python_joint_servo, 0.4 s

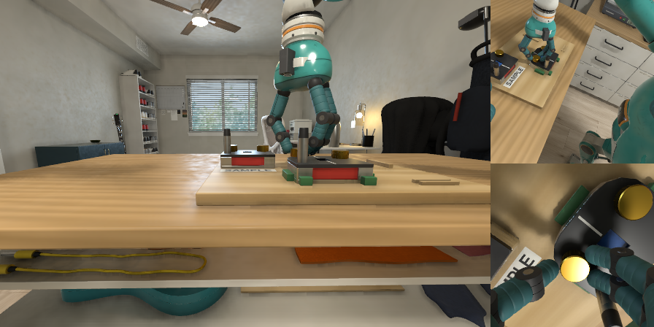R joints 133 44 -84 92 -74 88 22, 503 -5 63, 0 0 -100, -58 -82 0, 22, tips 0 -20 144, 12 19 145, -12 20 146. L joints 33 83 67 120 -38 90 -79, 299 268 323, 29 -84 -46, -86 -44 27, 126, tips 0 75 145, 12 -74 147, -12 -74 147. Torso joints 328. Base. Camera 179 18 86, 97 19 -17, 19 -98 0
right.servo_j([2.327, 0.773, -1.458, 1.613, -1.290, 1.529, 0.379])
right.gripper.move(0.022)
right.move_thumb(0.000, -0.020, 0.144)
right.move_index(0.012, 0.019, 0.145)
right.move_middle(-0.012, 0.020, 0.146)
left.servo_j([0.576, 1.442, 1.175, 2.097, -0.659, 1.563, -1.380])
left.gripper.move(0.126)
left.move_thumb(0.000, 0.075, 0.145)
left.move_index(0.012, -0.074, 0.147)
left.move_middle(-0.012, -0.074, 0.147)
torso.move(0.328)
base.move(0.000, 0.000, 0.000)

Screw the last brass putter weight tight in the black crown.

right.servo_j([2.303, 0.775, -1.428, 1.622, -1.311, 1.547, -0.120])
right.gripper.move(0.026)
right.move_thumb(0.000, -0.023, 0.145)
right.move_index(0.012, 0.021, 0.146)
left.servo_j([0.575, 1.441, 1.174, 2.098, -0.660, 1.563, -1.380])
